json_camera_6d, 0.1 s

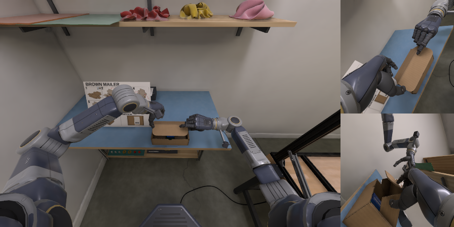R 81 77 614, -75 22 62, -66 -32 -68, 36, tips 14 11 124, 15 80 126, 7 44 72, -10 41 64, -22 39 58. L -63 36 560, 1 70 72, -53 61 -59, 38, tips 15 -10 124, 15 -83 125, 6 -44 74, -10 -40 66, -21 -40 59. Base. Head 0 45. Camera 1429, 0 -70 -71
{"right": {"position": [0.081, 0.077, 0.614], "rotation": [-0.052, 0.922, -0.384, -0.658, -0.321, -0.681], "gripper": 0.036, "thumb": [0.014, 0.011, 0.124], "index": [0.015, 0.080, 0.126], "middle": [0.007, 0.044, 0.072], "ring": [-0.010, 0.041, 0.064], "little": [-0.022, 0.039, 0.058]}, "left": {"position": [-0.063, 0.036, 0.560], "rotation": [0.848, 0.378, -0.373, -0.531, 0.610, -0.589], "gripper": 0.038, "thumb": [0.015, -0.010, 0.124], "index": [0.015, -0.083, 0.125], "middle": [0.006, -0.044, 0.074], "ring": [-0.010, -0.040, 0.066], "little": [-0.021, -0.040, 0.059]}, "base": [0.000, 0.000, 0.000], "head": [-0.002, 0.786]}

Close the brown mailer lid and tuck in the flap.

{"right": {"position": [0.081, 0.077, 0.615], "rotation": [-0.052, 0.922, -0.384, -0.658, -0.321, -0.681], "gripper": 0.033, "thumb": [0.014, 0.012, 0.124], "index": [0.015, 0.077, 0.125], "middle": [0.007, 0.044, 0.072], "ring": [-0.010, 0.041, 0.064], "little": [-0.021, 0.039, 0.058]}, "left": {"position": [-0.048, 0.054, 0.584], "rotation": [0.843, 0.386, -0.376, -0.538, 0.610, -0.581], "gripper": 0.038, "thumb": [0.014, -0.010, 0.124], "index": [0.015, -0.083, 0.125], "middle": [0.006, -0.044, 0.073], "ring": [-0.010, -0.040, 0.065], "little": [-0.021, -0.040, 0.059]}, "base": [0.000, 0.000, 0.000], "head": [-0.004, 0.786]}
